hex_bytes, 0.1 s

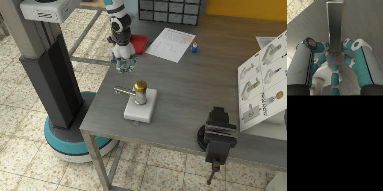R -108 790 903, 0 100 0, 99 0 -15, 36, tips 0 -27 145, 25 -8 146, 15 21 145, -15 20 145, -25 -8 146. Base. Camera 878, -2 74 67, 100 2 0

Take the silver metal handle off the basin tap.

8087F98A38057FD829DD3800800800800800800800800800800800800800800800800800800
